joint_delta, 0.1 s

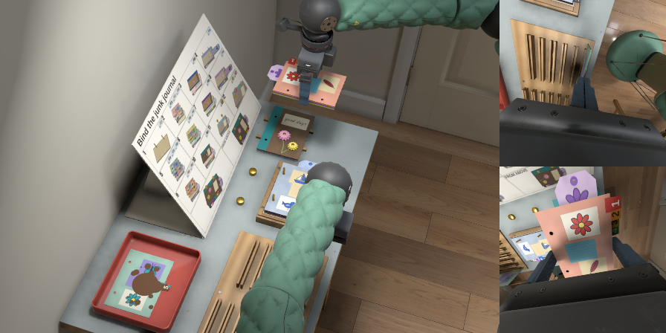R joints 100 52 -81 103 -80 105 -137, 755 -284 185, 0 0 -100, 17 -99 0, 101. L joints 126 37 -112 127 113 -75 1, 563 68 116, 0 0 -100, -99 -17 0, 0. Torso joints 450. Base. Camera 276 971 1524, 28 -56 -78, -88 -48 3

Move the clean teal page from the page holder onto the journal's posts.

R500500500500500500500490 L503501504498504496498500
